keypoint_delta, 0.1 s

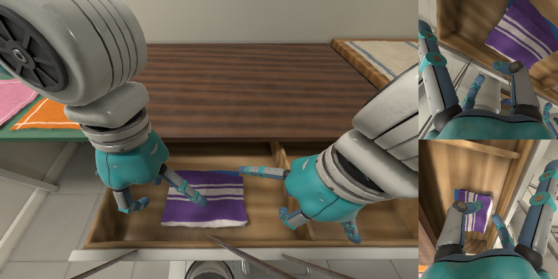R 145 274 51, -1 100 -2, -57 -2 -82, 25, tips 0 -19 123, 96 0 109, 0 19 123, -96 0 109. L -103 253 65, -5 97 -23, 25 23 94, 24, tips 0 19 123, 96 0 108, 0 -19 123, -95 0 110. Base. Head -1 56. Camera 1158, 0 83 56, 100 0 0

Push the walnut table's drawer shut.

R504496498503499503501501504i500500500m500500500r500500500 L499494501499499495501501504t500501500i500500500m500499500r498500498 B500500500
